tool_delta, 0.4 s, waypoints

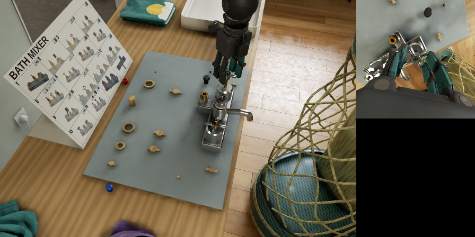R 153 643 703, 0 100 1, 87 0 50, 45. Camera 797, 0 78 63, 100 0 0

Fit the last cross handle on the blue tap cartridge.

R498500501500500500490
